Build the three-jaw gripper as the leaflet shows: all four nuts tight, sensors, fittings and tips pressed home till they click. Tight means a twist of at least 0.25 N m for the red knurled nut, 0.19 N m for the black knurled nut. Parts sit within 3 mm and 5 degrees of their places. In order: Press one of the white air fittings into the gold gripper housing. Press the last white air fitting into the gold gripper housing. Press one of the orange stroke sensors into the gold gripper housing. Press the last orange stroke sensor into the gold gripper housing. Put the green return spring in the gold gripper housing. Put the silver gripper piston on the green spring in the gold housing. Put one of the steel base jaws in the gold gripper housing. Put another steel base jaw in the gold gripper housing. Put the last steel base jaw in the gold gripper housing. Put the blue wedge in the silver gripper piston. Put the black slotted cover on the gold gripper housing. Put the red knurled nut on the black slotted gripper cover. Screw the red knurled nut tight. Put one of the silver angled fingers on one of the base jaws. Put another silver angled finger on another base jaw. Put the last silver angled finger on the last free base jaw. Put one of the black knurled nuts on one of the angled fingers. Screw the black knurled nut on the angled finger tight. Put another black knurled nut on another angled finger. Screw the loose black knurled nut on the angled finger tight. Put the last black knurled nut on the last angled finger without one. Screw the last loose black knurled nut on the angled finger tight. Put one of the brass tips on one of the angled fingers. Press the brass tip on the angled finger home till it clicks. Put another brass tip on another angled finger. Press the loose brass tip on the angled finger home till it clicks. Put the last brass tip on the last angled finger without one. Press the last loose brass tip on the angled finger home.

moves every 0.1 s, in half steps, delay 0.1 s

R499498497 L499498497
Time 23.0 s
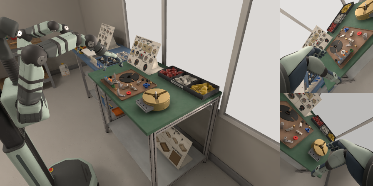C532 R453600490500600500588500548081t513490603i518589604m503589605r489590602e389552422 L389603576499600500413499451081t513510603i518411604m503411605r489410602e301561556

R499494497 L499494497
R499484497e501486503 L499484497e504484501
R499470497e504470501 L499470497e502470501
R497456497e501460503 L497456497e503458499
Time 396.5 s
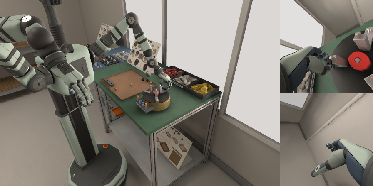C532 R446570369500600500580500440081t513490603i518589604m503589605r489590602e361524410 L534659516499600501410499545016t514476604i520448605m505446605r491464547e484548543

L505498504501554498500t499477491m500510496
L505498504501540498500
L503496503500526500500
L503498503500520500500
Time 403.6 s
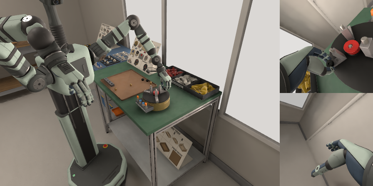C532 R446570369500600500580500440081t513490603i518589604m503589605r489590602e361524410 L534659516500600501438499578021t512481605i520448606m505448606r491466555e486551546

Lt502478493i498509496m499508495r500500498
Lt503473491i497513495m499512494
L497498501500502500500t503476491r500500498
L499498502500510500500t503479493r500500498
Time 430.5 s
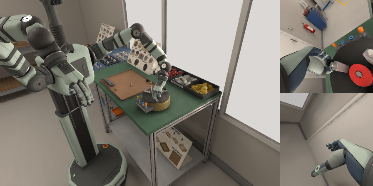C532 R446570369500600500580500440081t513490603i518589604m503589605r489590602e361524410 L518658487500600500543500590021t512478604i521444605m505445606r491464547e491558524

L496498501500398500500t501503500i500496500m500496500
L498498499500390500500t500504500i500497500
L498498499500388500500t500502500m500498500
L498498499503392499500i500499500m500499500r500501504
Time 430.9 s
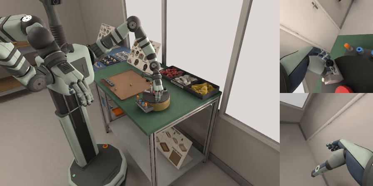C532 R446570370500600500580500440081t513490603i518589604m503589605r489590602e361524410 L518658487499600500474500597027t513481604i521441605m505441606r491464547e487550528

L500498500503396499500r500503505
L500496500501404498500r500502506e473478441
L498496499499412497500i499500500r500501505
L498498499500416500500r500500504
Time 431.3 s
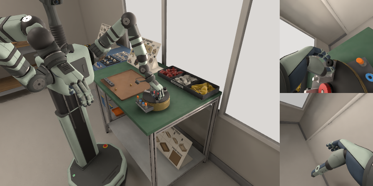C532 R446570369500600500580500440081t513490603i518589604m503589605r489590602e361524410 L517658487499600501415499553028t513481604i521441605m505441606r492466552e481544520

L498500499500416500500
L500500500501414498500
L500498500500420500500
L500498500500428500500
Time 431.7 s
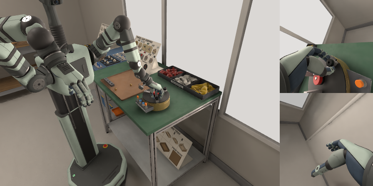C532 R446570369500600500580500440081t513490603i518589604m503589605r489590602e361524410 L518657487500600500400500493028t513481604i520441605m505441606r492466555e474544500

L497500501500450500500
L497500501500478500500
L499500502
hold
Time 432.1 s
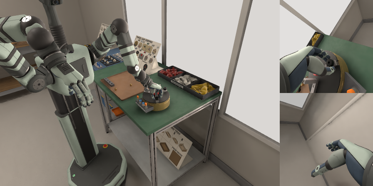C532 R446570369500600500580500440081t513490603i518589604m503589605r489590602e361524410 L518657487500600500407500464028t513481604i520441605m506441606r492466555e471546492

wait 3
L499500502
hold
hold
L499500502i500501500m500501500
L499500502500504500500t500497500i500504500m500505500
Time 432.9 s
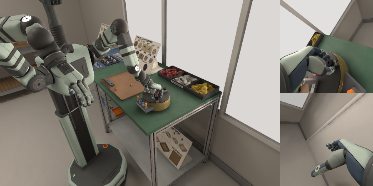C532 R446570369500600500580500440081t513490603i518589604m503589605r489590602e361524410 L518657487500600500407500464028t513481604i520441605m506441606r492466555e471546492

L501500503501510498500t500495500i500505500m500506500
L501498504501516498500i500505500m500506500
L499498504500526500500t500496500i500505500
L499500504500542500500t500496499i500502499m500503498
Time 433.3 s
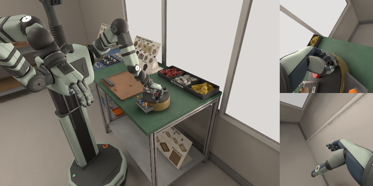C532 R446570369500600500580500440081t513490603i518589604m503589605r489590602e361524410 L518658487501600500404501474020t513478605i520446606m506446606r492466555e471546493

L499500504500558500500t500486496i499506498m499507496r500500498
L499500504500572500500t501477492i499510496m499511495e525488557
L499500504500578500500t501476491i498511496m499512495r500500497
L499498504500580500500i498512496m500513495
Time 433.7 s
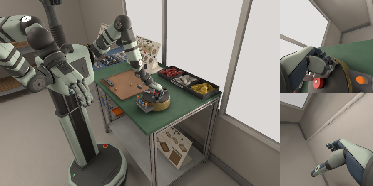C532 R446570369500600500580500440081t513490603i518589604m503589605r489590602e361524410 L518658487500600501402500520016t514476604i520447605m505447605r492466554e475543501

L501498503500584500500t500477491r500500498
L501498503500588500500r500500498
L501498503497594501500r500500498
L499500502499602502500t499478492r500500498
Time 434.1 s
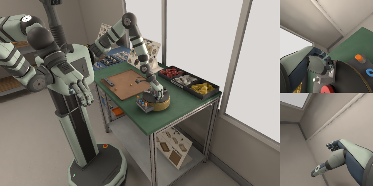C532 R446570370500600500580500440081t513490603i518589604m503589605r489590602e361524410 L518658487500600501433499574016t514476604i519447605m506447605r492466551e482544521

L499500502500610500500t499479492i499510497m499512495r500500498
L499498502500612500500t499480493m499511495r500499498
L499498502500610500500t499481493i499509497r500499498
L499500502500610500500t498482494m500510496
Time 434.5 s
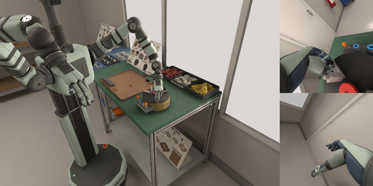C532 R446570369500600500580500440081t513490603i518589604m503589605r489590602e361524410 L518658487501600501518499598016t514476604i520447605m505447605r492465548e489554526

L499500502500598500500t498483494i499508497r500499499
L499498502502576501500r500499499
L499500502502546501500
L500500500500520500500
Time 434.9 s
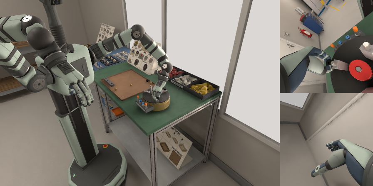C532 R446570369500600500580500440081t513490603i518589604m503589605r489590602e361524410 L518658487501600500567499574016t514476604i520447605m506447606r492464547e492561521

Lt498481493i498509497m499511495
hold
Lt499482494i499508498m499510496
L500498500t499492498i500504499m500505498
L500498500502498501500t501500500i501500500m501500500
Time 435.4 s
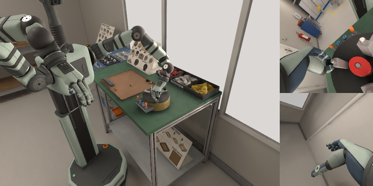C532 R446570370500600500580500440081t513490603i518589604m503589605r489590602e361524410 L518658487501600499570500571016t513476604i520447605m505447605r492464547e493563521

L500498500502490501500t500501500i500499500m501499500
L500498500502480501500
L497500501500462500500t500501500i499499500m500499500
L497500501500442500500t500502500i499498500m500499500
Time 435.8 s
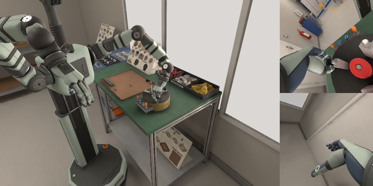C532 R446570369500600500580500440081t513490603i518589604m503589605r489590602e361524410 L518658487500600500565500576020t514478604i521445605m506445606r492464547e493562521

L497498501500420500500t500504500i500496500m500496500
L497498501500400500500
L497498501500390500500t500502500
L497498501500390500500t499500500i500499500r500501504
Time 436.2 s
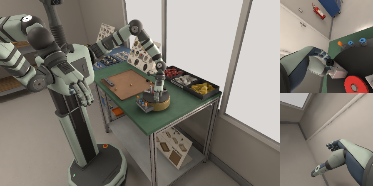C532 R446570370500600500580500440081t513490603i518589604m503589605r489590602e361524410 L518658487500600500501500600027t514481604i520442605m506441606r492464547e488551528

L497498501501394498500
L498498499503394499500r500501504
L499498497500400500500m499500499r500501504e475476443
L499498497499412497500i500499500r500501504
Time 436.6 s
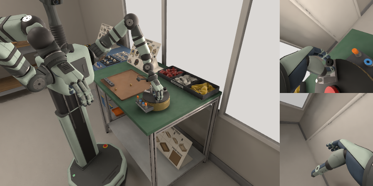C532 R446570370500600500580500440081t513490603i518589604m503589605r489590602e361524410 L518658488499600501435499576027t513481604i520441605m506440606r492465551e483545524

L500498500501416498500r500501504e470492414
L500498500500418500500
L498498499500418500500
L498498499501420498500
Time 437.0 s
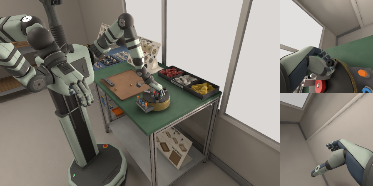C532 R446570369500600500580500440081t513490603i518589604m503589605r489590602e361524411 L518658487500600500401500515028t513481604i520440605m505441605r492466555e475544503

L498500499501424498500
L498500499500440500500
L499500502500468500500
L499500504500490500500
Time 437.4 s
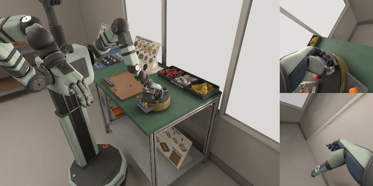C532 R446570369500600500580500440081t513490603i518589604m503589605r489590602e361524411 L518658487501600500405501469028t513481604i520440605m505441605r492466556e472546493

hold
hold
L500498500500504500500t500498500i500503500m500502500
L500498500499508502500t500495500i500505500m500504500
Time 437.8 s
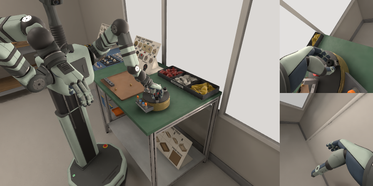C532 R446570369500600500580500440081t513490603i518589604m503589605r489590602e361524411 L518658487501600500406501465028t513481604i520440605m505441605r492466556e471547493

L497498501499516502500i500505500m500504500
L497500503500526500500t500496500i500505500m500504500
L499500504500544500500t500501500i500504500m500504500
L499500502500560500500t500493498i499504499m500503499r500500499
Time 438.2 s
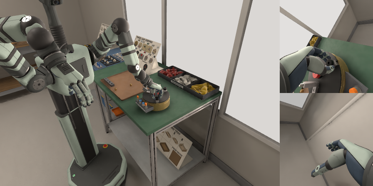C532 R446570369500600500580500440081t513490603i518589604m503589605r489590602e361524410 L518658487500600500403500476020t513477604i520445605m505444605r492466556e472546495

L499500504498570499500t501483494i498508497m500507497r500500498e523488552
L499500504498576499500t501475490i498511495m500509495
L499498502500582500500t501477491i498511496r500500497
L499498502500586500500t500477491i498512496m500510495
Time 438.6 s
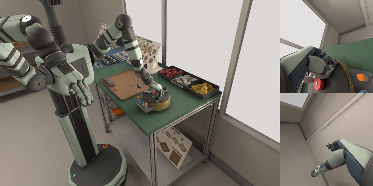C532 R446570369500600500580500440081t513490603i518589604m503589605r489590602e361524410 L518658487500600500404500527016t514475604i520447605m505446605r492466554e477543506

L501498503498586499500t500478492m500511496r500500498
L501498503498592499500r500500498
L499498502500604500500r500500498
L500498500500612500500
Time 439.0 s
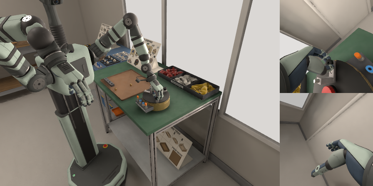C532 R446570370500600500580500440081t513490603i518589604m503589605r489590602e361524410 L518658487500600500439500580016t514475604i519447605m505446605r492466551e484546525

L500498500500614500500r500500498
L500498500500614500500
L500498500500612500500
L498498499500596500500i499511496r500499499
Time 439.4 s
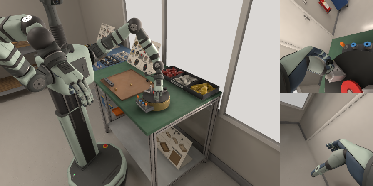C532 R446570370500600500580500440081t513490603i518589604m503589605r489590602e361524410 L518658487500600500519500598016t514475604i519447605m505446605r492466549e489554526

L498498499500576500500
L498498499502548501500
L497498501502520501500
Lt499478492i498510497r500499499
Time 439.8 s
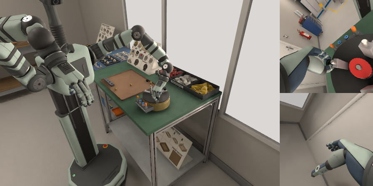C532 R446570369500600500580500440081t513490603i518589604m503589605r489590602e361524410 L518658487500600500569500573016t514475604i520447605m506446605r492465548e493563521

hold
hold
hold
L498498499
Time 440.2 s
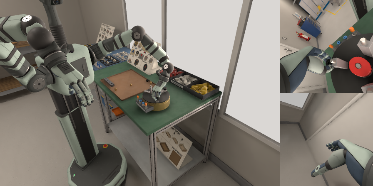C532 R446570369500600500580500440081t513490603i518589604m503589605r489590602e361524410 L518658487500600500570500572016t513475604i520447605m506446605r492464547e493563521

Lt499480493i499509497m499510496r500499499
Lm499509496
hold
Lt499481493
Li498508497
Lt500487496i499505498m500506497
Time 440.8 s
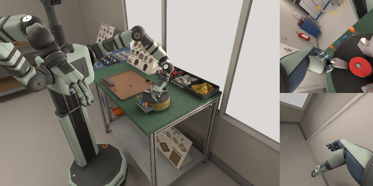C532 R446570370500600500580500440081t513490603i518589604m503589605r489590602e361524410 L518658487500600501570500572016t513475604i521447605m505445605r492463546e493563521

Lt500497500i500501500m500502500
L498496499500496500500t500501500i501500500m500499500
L498496499500486500500i500499500
L497498501500472500500t500500499m500499500
L497498501500452500500t500500499i499499500m500499500
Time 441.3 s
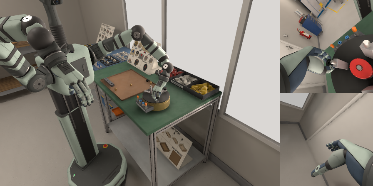C532 R446570369500600500580500440081t513490603i518589604m503589605r489590602e361524410 L518658487500600501564500577020t513477604i521446605m505444605r492463546e493562521

L497498501500430500500t500503500i500496500m500496500
L497498501500408500500t500504500i500495500m500496500
L497498501500396500500t500504500m500498500
L497498501501392498500t500502500r500501502
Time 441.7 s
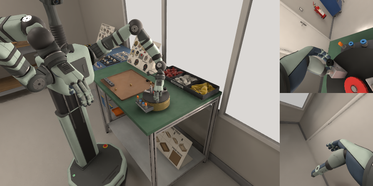C532 R446570370500600500580500440081t513490603i518589604m503589605r489590602e361524410 L518658487499600500512500599026t513480604i521442605m505440605r492463546e490555526

L497498501501390498500i499500500r500501504
L498498499500394500500i499500500r500501504
L498498499500398500500r500501505
L498498499501406498500r500501504e476480439
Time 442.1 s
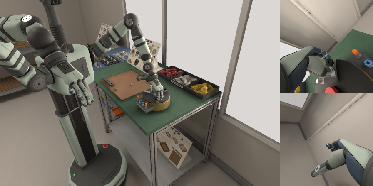C532 R446570370500600500580500440081t513490603i518589604m503589605r489590602e361524410 L518658487499600500435499576028t513481604i520441605m505440605r492465550e484546526

L498498499501414498500r500501504
L500498500500416500500r500501503
L498500499500416500500
L498500499501414498500
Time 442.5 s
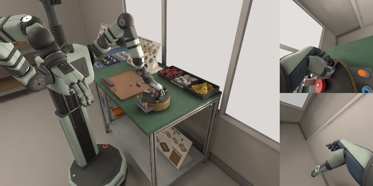C532 R446570369500600500580500440081t513490603i518589604m503589605r489590602e361524410 L518658487500600500401500514028t513481604i520441605m505440605r492466555e476543504

L498500499503420499500
L500498500500430500500
L499500502500456500500
L499500502
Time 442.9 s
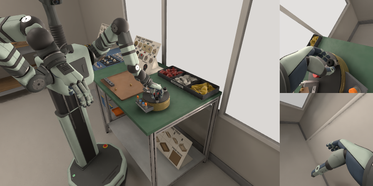C532 R446570369500600500580500440081t513490603i518589604m503589605r489590602e361524410 L518657487501600500405500468028t513481604i520441605m505440605r492466555e472546494

hold
hold
hold
hold
L499500502
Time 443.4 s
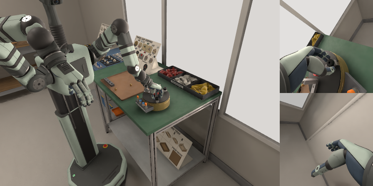C532 R446570369500600500580500440081t513490603i518589604m503589605r489590602e361524410 L518657487500600500406501465028t513481604i520441605m505440605r492466555e471546492

hold
hold
L499500504500504500500i500501500m501501500
L499502504498508499500t500497500i500504500m501504500
L499500504498516499500t500496500i500505500m500505500
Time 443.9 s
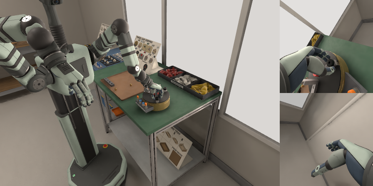C532 R446570369500600500580500440081t513490603i518589604m503589605r489590602e361524410 L518658487501600500405501468026t513481604i520442605m505442605r492466555e472546493

L499500502500526500500i500505500m500505500
L499500502500542500500t500497500i500505500m500505500
L497500501500558500500i499502499m500501499
L497498503500572500500t501488497i499506498m500505498r500500498e524488561
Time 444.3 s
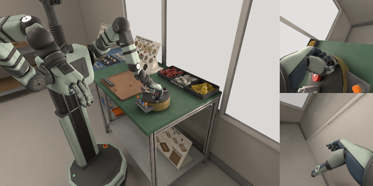C532 R446570369500600500580500440081t513490603i518589604m503589605r489590602e361524410 L518658487500600500400500491020t513478604i520445606m505446605r492466555e473545496

L497500503500580500500t501479493i498510497m499509496
L499498504500582500500t501477491i498512496m499511495r500500497
L499498504498582499500t501477492i498513496m499512495
L499498502498582499500m500513495r500500498
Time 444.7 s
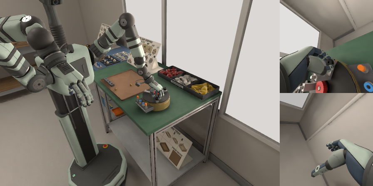C532 R446570369500600500580500440081t513490603i518589604m503589605r489590602e361524410 L518658487500600501412500548016t514475604i519445605m504446605r492466553e479543513

L499498502500590500500t500479492i499514496r500500498
L498498499500602500500i499513496m500512495r500500498
L498498499499610502500
L497498501499612502500t499478492i498511496r500500498
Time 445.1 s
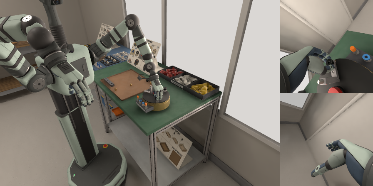C532 R446570370500600500580500440081t513490603i518589604m503589605r489590602e361524410 L518658487500600500475500597016t514476604i520447605m505447605r492466550e487550529

L497500501500612500500
L497498501501610498500t499480492m500511495r500499498
L497498501500596500500t500480493
L497500501500576500500t500481493i498510496m500510495
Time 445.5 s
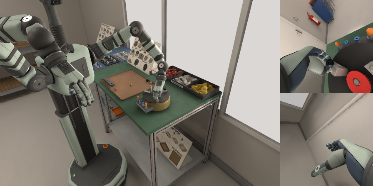C532 R446570369500600500580500440081t513490603i518589604m503589605r489590602e361524410 L518658487500600500553500585016t513476604i520447605m504447605r492465548e492560523

L497498503500548500500i498510497m500510496r500499499
L497498503500520500500
Lt500480493
Li499511496m500511495r500499499
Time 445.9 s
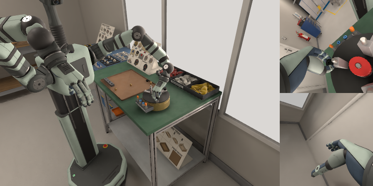C532 R446570369500600500580500440081t513490603i518589604m503589605r489590602e361524410 L518658487500600500570500571016t513475604i520446605m504446605r492465547e493563521

Lt500481493
Lt500491497i499505498m500505498
L497498501500498500500t501500500i499499500m500500501r500501501
L497498501500492500500t500501500m500499500
